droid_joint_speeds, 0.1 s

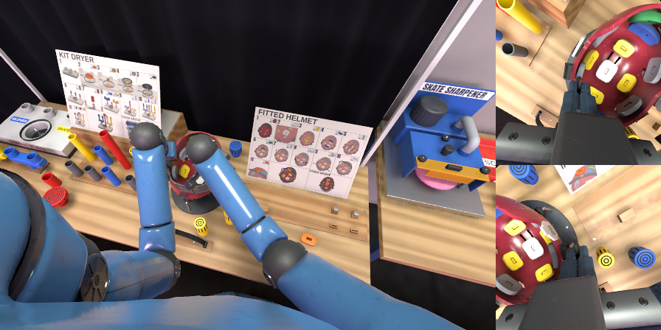R joints -52 34 73 -17 -100 69, 490 197 215, 31 -9 -95, -36 -93 -3, 6. L joints 23 7 117 -3 -104 -1, 485 396 226, 29 18 -94, 39 -92 -5, 6. Torso joints 761. Base. Head 14 56. Camera 100 19 895, 54 14 -83, 25 -97 0

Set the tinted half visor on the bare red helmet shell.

[-0.09, 0.19, -0.56, 0.00, 0.32, 0.19, 1.00, 0.20, 0.02, -0.25, 0.07, 0.24, -0.17, 1.00, 0.000, 0.000, 0.000, 0.00, 0.00, 0.00]
